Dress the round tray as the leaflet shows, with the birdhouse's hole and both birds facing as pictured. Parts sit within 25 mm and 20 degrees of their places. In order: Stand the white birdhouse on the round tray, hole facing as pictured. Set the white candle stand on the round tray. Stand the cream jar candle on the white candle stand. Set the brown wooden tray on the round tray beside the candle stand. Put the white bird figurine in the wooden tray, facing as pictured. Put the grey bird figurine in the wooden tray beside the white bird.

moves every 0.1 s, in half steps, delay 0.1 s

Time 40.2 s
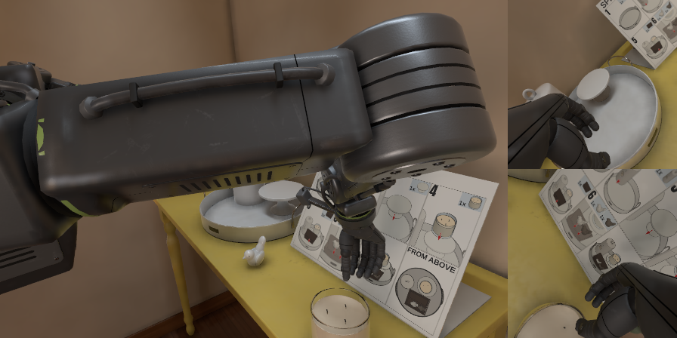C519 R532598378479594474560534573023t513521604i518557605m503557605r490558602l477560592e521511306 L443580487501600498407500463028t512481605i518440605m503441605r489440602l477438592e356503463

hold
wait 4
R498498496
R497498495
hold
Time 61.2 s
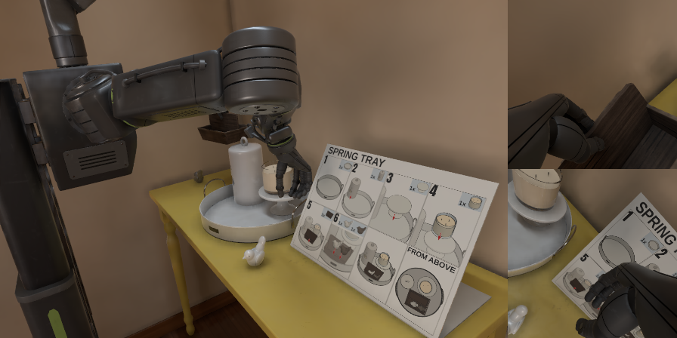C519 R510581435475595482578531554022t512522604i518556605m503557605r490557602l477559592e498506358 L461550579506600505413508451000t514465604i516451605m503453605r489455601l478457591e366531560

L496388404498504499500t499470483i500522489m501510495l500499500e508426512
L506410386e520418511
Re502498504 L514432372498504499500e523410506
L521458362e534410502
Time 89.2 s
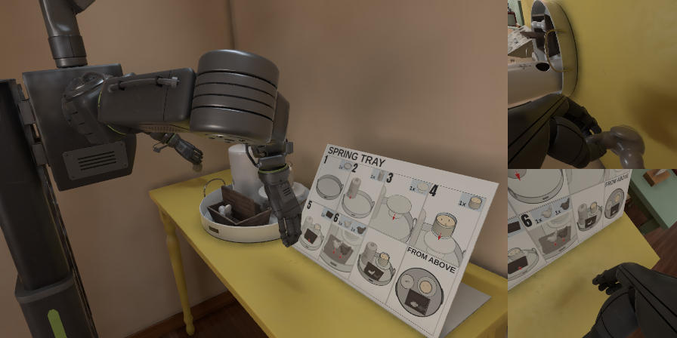C519 R503591418467585540560552439081t513489603i518589604m503589605r489590602l476588586e490512345 L427602594545566560443469576009t514470604i518449605m503448605r489453602l477452592e345521554

hold
hold
hold
hold
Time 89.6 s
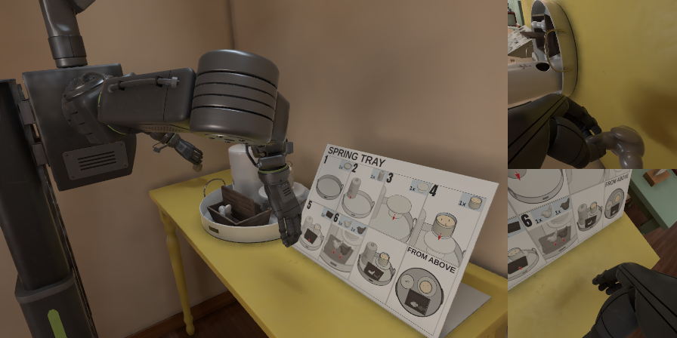C519 R503591418467585540560552439081t513489603i518589604m503589605r489590602l476588586e490512345 L427602594545566560443469576009t512471604i518449605m503448605r489453602l477452592e345521554

hold
hold
hold
hold
hold
hold
hold
hold
hold
Lt501488496
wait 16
Lt502488496i499508497
hold
hold
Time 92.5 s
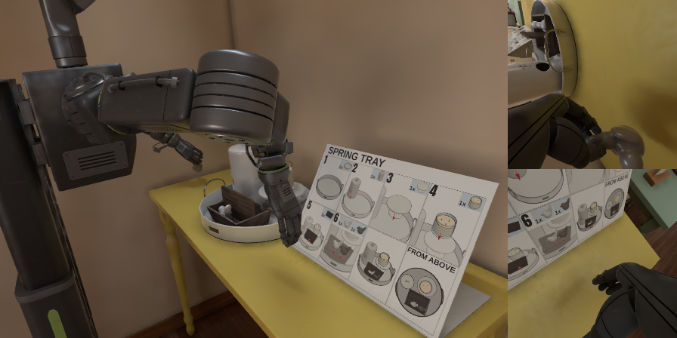C519 R503591418467585540560552439081t513489603i518589604m503589605r489590602l476588586e490512345 L427602594545566560443469576009t513471604i518449605m503449605r489453602l477452592e345521554

hold
hold
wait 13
Lt500488496m500503499
hold
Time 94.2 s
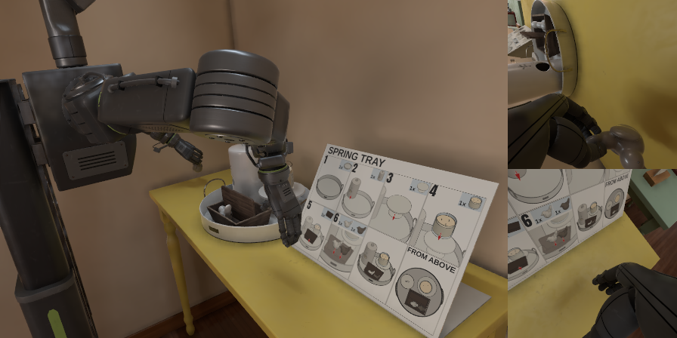C519 R503591418467585540560552439081t513489603i518589604m503589605r489590602l476588586e490512345 L427602594545566560443469576009t514471604i518449605m503449605r489453602l477452592e345521554

hold
hold
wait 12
L509484492
L523466485
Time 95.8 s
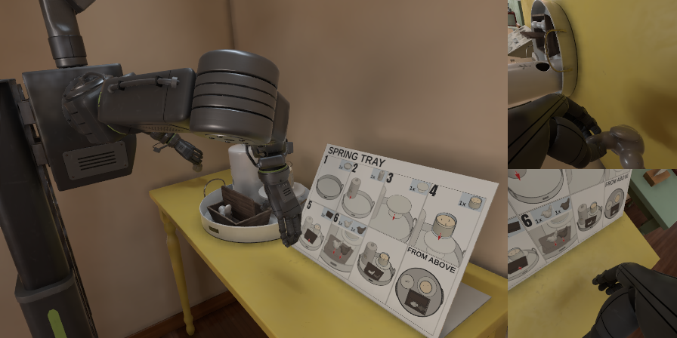C519 R503591418467585540560552439081t513489603i518589604m503589605r489590602l476588586e490512345 L427602594545566560443469576009t513471604i518449605m503449605r489453602l477452592e345521554

L543440473498498499500
L558420464
L570404459500496500500
L575396456500496500500
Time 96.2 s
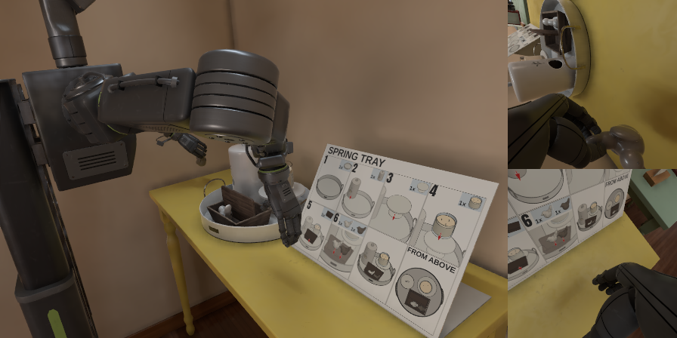C519 R503591418467585540560552439081t513489603i518589604m503589605r489590602l476588586e490512345 L435591589544566560442470576009t513471604i518449605m503449605r489453602l477452592e344519554

L579390454500496500500t499488496
L582388451500496500500
L582390448500496500500
L581394439500496500500
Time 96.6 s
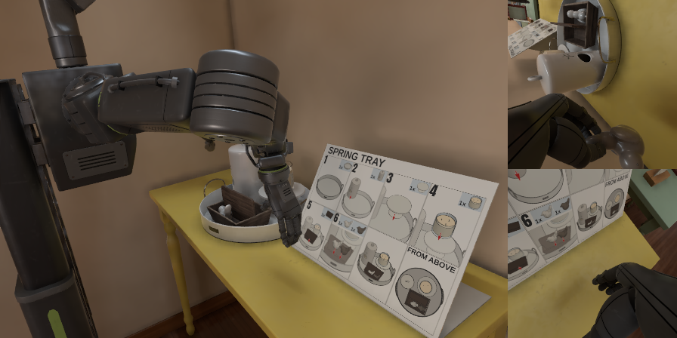C519 R503591418467585540560552439081t513489603i518589604m503589605r489590602l476588586e490512345 L449573581543567561441469575009t512471604i518449605m503449605r489453602l477452592e348519556

L575406424498496499500
L569418407498496499500
L559436388
L549452374500496500500
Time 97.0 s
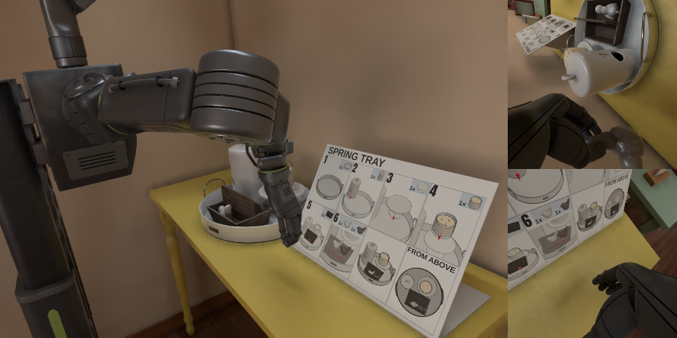C519 R503591418467585540560552439081t513489603i518589604m503589605r489590602l476588586e490512345 L461558568541567562439470573009t512471604i518449605m503449605r489453602l477452592e357522559

L538472366
L529486361
L524496357498498499500
L521498357
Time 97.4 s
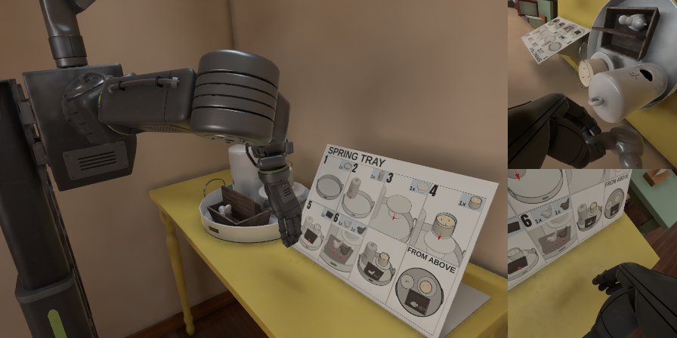C519 R503591417467585540560552439081t513489603i518589604m503589605r489590602l476588586e490512345 L467555545540567563438469572009t512471604i518449605m503449605r489453602l477452592e368526561

L520500356498498499500
L520498356e620514495
L521498354500498500500e634492491
L520498356500498500500t502488496m501504499e645466482
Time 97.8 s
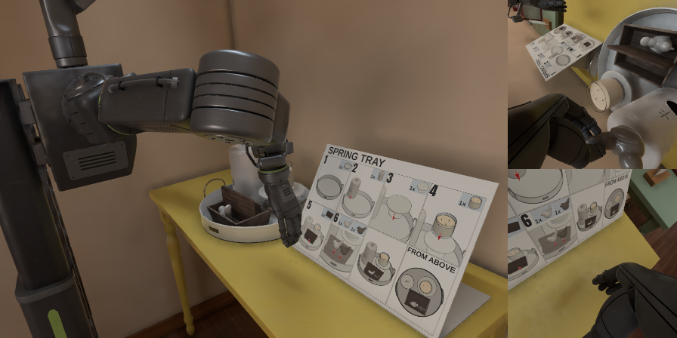C519 R503591417467585540560552439081t513489603i518589604m503589605r489590602l476588586e490512345 L471555521540567563437470572009t512471604i518449605m503449605r489453602l477452592e387529561

L521500354e655438469
L520500356e659408452
L520502356497498500500e655384434
L519506360e649376407
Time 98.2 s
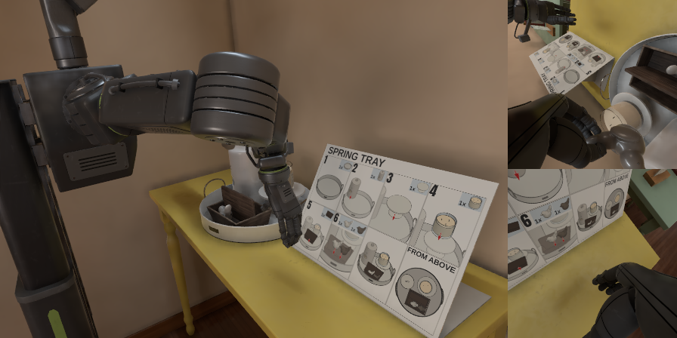C519 R503591417467585540560552439081t513489603i518589604m503589605r489590602l476588586e490512345 L475555497539567563437470571009t513471604i518449605m504449605r489453602l477452592e413516554

L517526366497496500500e639400391
L513548376e624428377
L509582401499496502500e604462386
L503608433499496502500e580500405
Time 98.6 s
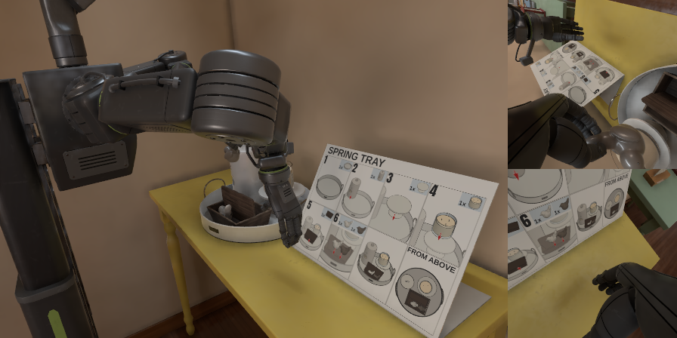C519 R503591417467585540560552439081t513489603i518589604m503589605r489590602l476588586e490512345 L478562476537567564435470570009t513471604i518449605m504449605r489453602l477452592e435502535

L497628472497496500500e552544439
L493636499497496500500e530578473
L489632514497496500500e515592491
Re500502500 L489620517497496500500e507586495
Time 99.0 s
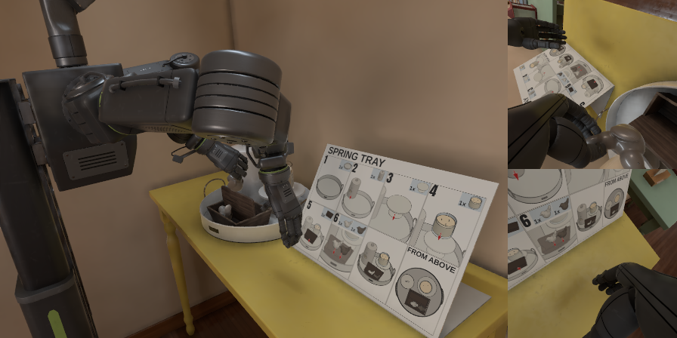C519 R503591417467585541560552439081t513489603i518589604m503589605r489590602l476588586e490512345 L478581473535567565433470568009t513471604i518449605m504449605r489453602l477452592e442507527

L491594514e502570494
L492568509e500548497
L493538505
L495518503500500500500
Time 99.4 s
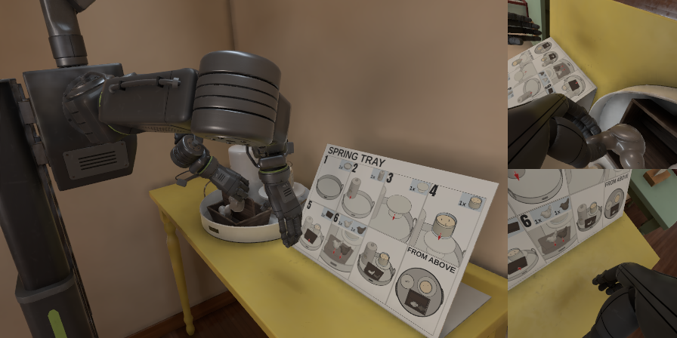C519 R503591417467585541560552439081t513489603i518589604m503589605r489590602l476588586e490512345 L477598475534568565432470567009t513471604i518449605m504449605r489453602l477452592e443521527

hold
hold
L497498500
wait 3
L496496502
Lt500488496m500504498
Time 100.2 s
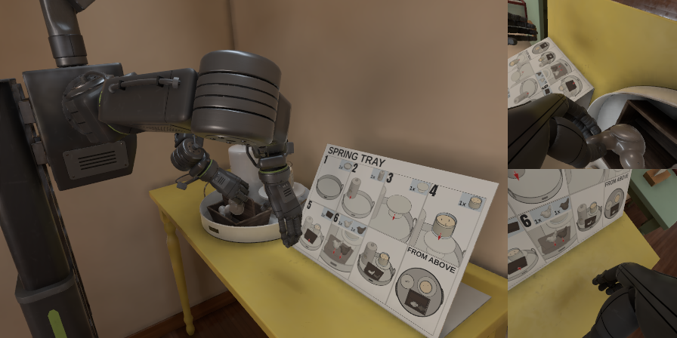C519 R503591417467585541560552439081t513489603i518589604m503589605r489590602l476588586e490512345 L477598475534568565432470567009t513471604i518449605m504449605r489453602l477452592e443521527

hold
hold
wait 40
Li500507498
hold
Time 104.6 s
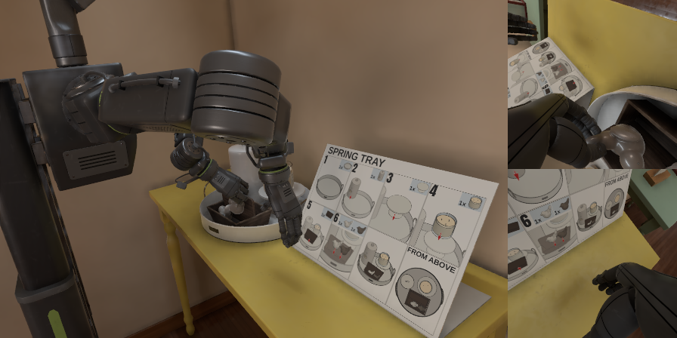C519 R503591417467585541560552439081t513489603i518589604m503589605r489590602l476588586e490512345 L477598475534568565432470567009t513471604i518449605m504449605r489453602l477452592e443521527

hold
hold
hold
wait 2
L497516500
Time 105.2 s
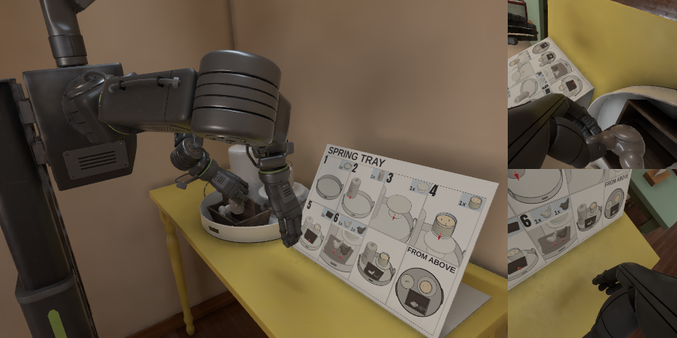C519 R503591417467585541560552439081t513489603i518589604m503589605r489590602l476588586e490512345 L477598475534568565432470567009t513471604i518449605m504449605r489453602l477452592e443521527

L497532503501500498500
R497498500 L496550505
L494558508501502498500e493550499
L491552511e485552509
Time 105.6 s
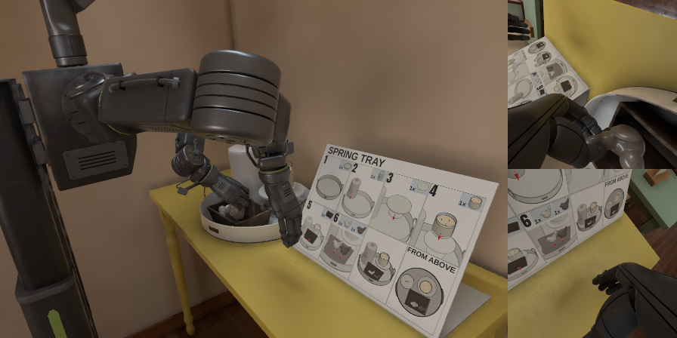C519 R503591417467585541560552439081t513489603i518589604m503589605r489590602l476588586e490512345 L477605476535567565432470567009t513471604i518449605m504449605r489453602l477452592e442527526

L489542517e479548516
L488530518e477536522
L488524518e476532519
L490514512e483522514
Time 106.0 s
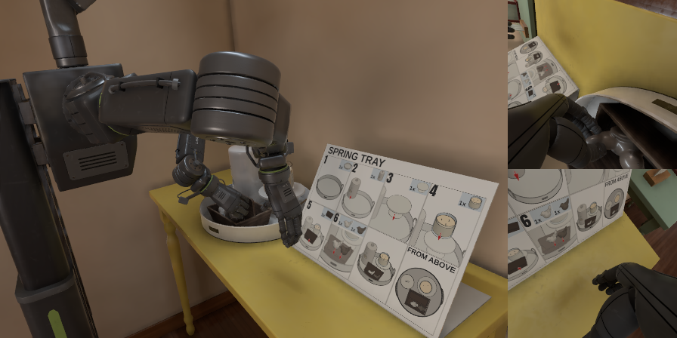C519 R503591417467585541560552439081t513489603i518589604m503589605r489590602l476588586e490512345 L475611478535567565432470567009t513471604i518449605m504449605r489453602l477452592e439534529

Lt501491497i499505498
L497502503t500497499i500502499m500501499
Lt500501500i500499500m500499500
Lt500501500i500499500m500498500r500498500l500498500
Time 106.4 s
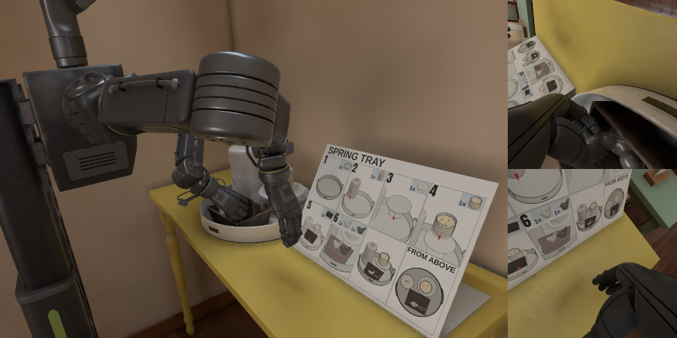C519 R503591417467585541560552439081t513489603i518589604m503589605r489590602l476588586e490512345 L475612479535567565432470567011t513472604i518448605m504448605r489453602l477452592e438535530

Lt500502500i500498500m500498500r500497500l500497500
Lt500502500i500497500m500497500r500496500l500496500
Lt500503500i500497500r500497500l500497500
Lt500503500r500496500l500496500
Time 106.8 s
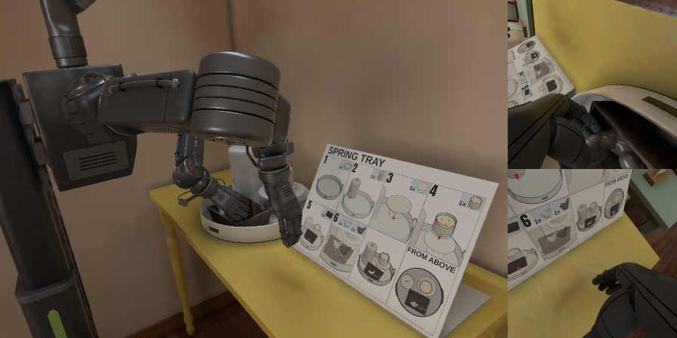C519 R503591417467585541560552439081t513489603i518589604m503589605r489590602l476588586e490512345 L475612479535567565432470567016t513474604i518445605m504445605r489450602l477448592e438535530

Li500501500
Li500501500r500497500l500497500
hold
hold
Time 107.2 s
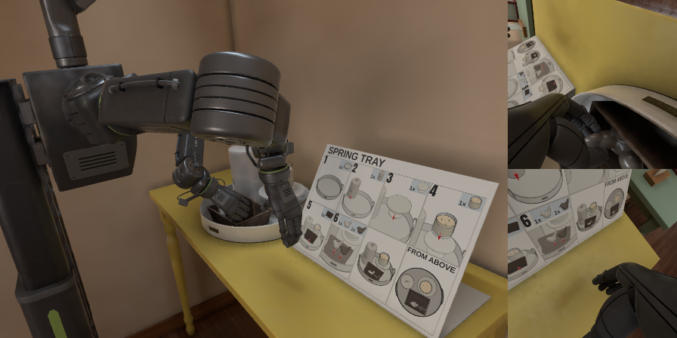C519 R503591417467585541560552439081t513489603i518589604m503589605r489590602l476588586e490512345 L475612479535567565432470567018t513476604i518445605m504445605r489446602l477445592e438535530

hold
hold
hold
hold
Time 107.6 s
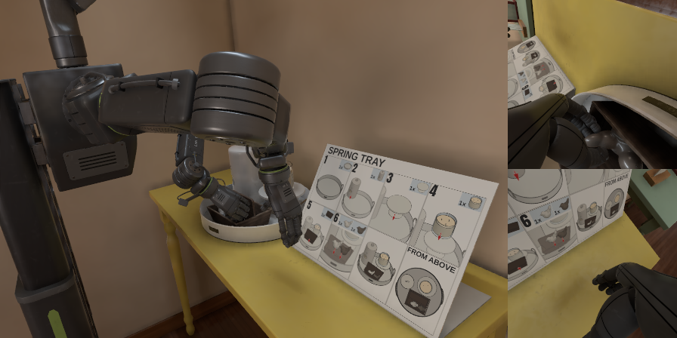C519 R503591417467585541560552439081t513489603i518589604m503589605r489590602l476588586e490512345 L475612479535567565432470567018t513476604i518445605m504445605r489446602l477444592e438535530

hold
hold
Lr500498500l500498500
hold
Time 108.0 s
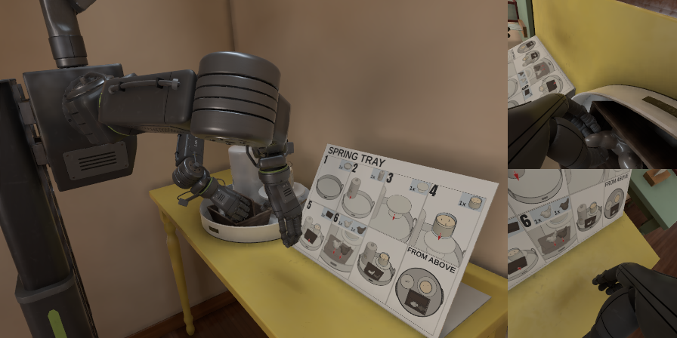C519 R503591417467585541560552439081t513489603i518589604m503589605r489590602l476588586e490512345 L475612479535567565432470567018t513476604i518445605m504445605r489445602l477444592e438535530

hold
hold
hold
hold
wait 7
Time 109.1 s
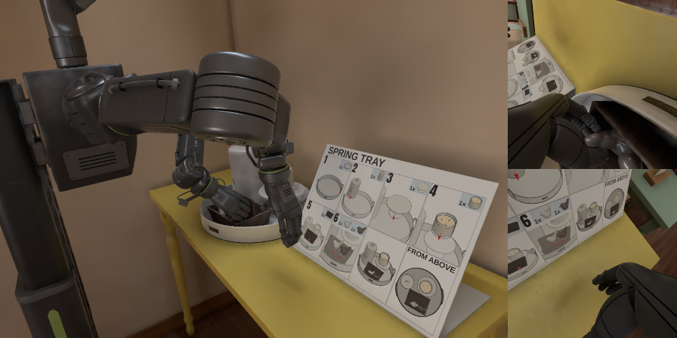C519 R503591417467585541560552439081t513489603i518589604m503589605r489590602l476588586e490512345 L475612479535567565432470567019t513476604i518445605m504445605r489444602l477443592e438535530

hold
hold
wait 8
L500482497e495500506
L504462493
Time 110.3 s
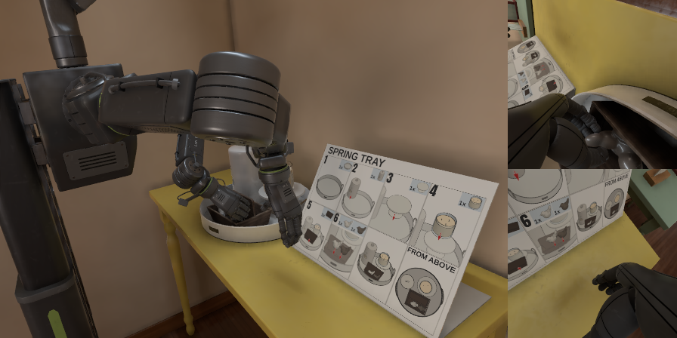C519 R503591417467585541560552439081t513489603i518589604m503589605r489590602l476588586e490512345 L475612479535567565432470567019t513476604i518445605m504445605r489444602l477443592e437535530

L503434490
L503410487t500503500i500497500m500497500r500497500l500497500
L502394478t500509500i499491500m500492500r500492500l500491500e519426495
L502384466t500514500i499486500m500486500r500487500l501489500e536392472
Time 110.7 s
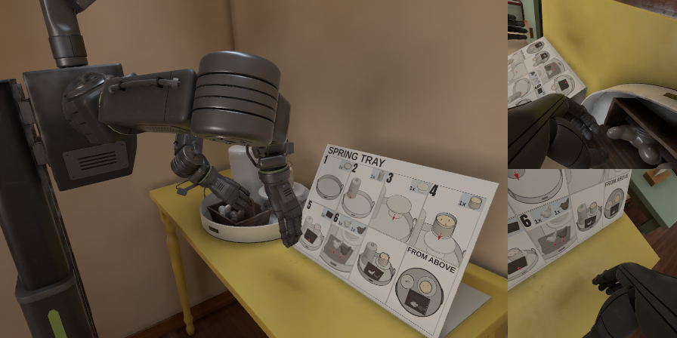C519 R503591417467585541560552439081t513489603i518589604m503589605r489590602l476588586e490512345 L476601478535567565432470567021t513478604i518444605m504443605r489442602l477441592e438532532

Re502496504 L505384453t500517500i500483500m500484500r501487500l501487500e546374447
L509388442t500519500i500482500m500482500r501485500l500483497e543366429
L510396441t500518500i500484501m500482500r500481500l499483495e531368424
L509406445t500516499i500487500m500484500r500482500l499487494e517374429
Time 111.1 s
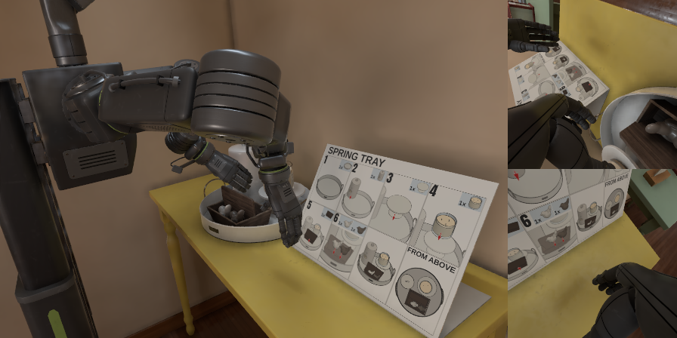C519 R503591417467585541560552439081t513489603i518589604m503589605r489590602l476588586e490512345 L477582470535567565432470567061t513497605i518424605m503424605r490426603l477423591e444513525

L506424455t500510498i500493499l500492496e507408444
L504446467i500495499m500495500e502444463
L501470483
Lt500501500
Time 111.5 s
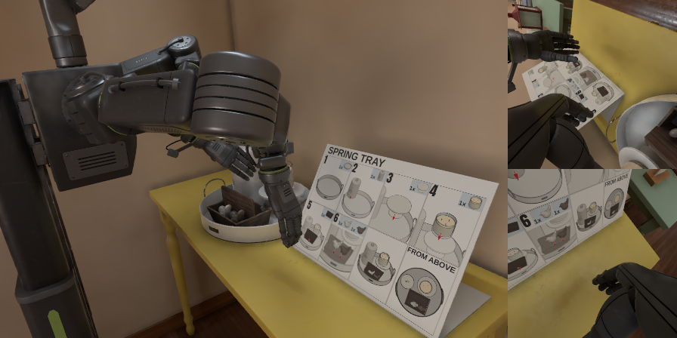C519 R503591417467585541560552439081t513489603i518589604m503589605r489590602l476588586e490512345 L479570462535567565432470567080t513510603i518413605m503411605r490410603l477412586e446495514

hold
hold
hold
hold
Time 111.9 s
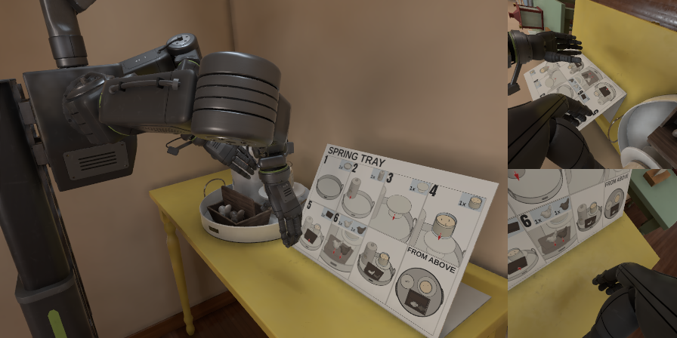C519 R503591417467585541560552439081t513489603i518589604m503589605r489590602l476588586e490512345 L479570462535567565432470567080t513511603i518411604m503411605r490410603l477412586e446495514

hold
hold
hold
hold
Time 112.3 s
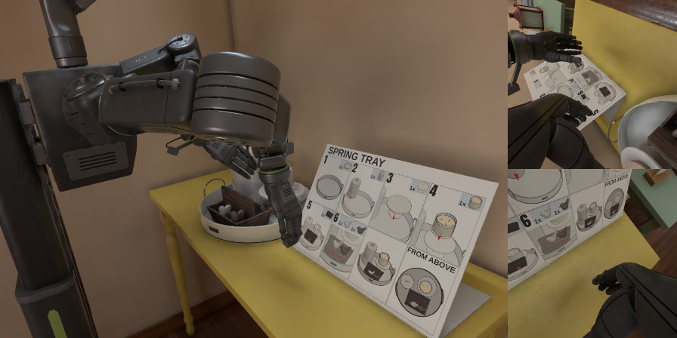C519 R503591417467585541560552439081t513489603i518589604m503589605r489590602l476588586e490512345 L479570462535567565432470567080t513511603i518411604m503411605r490410603l477412586e446495514

hold
hold
hold
hold
L497498500
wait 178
done
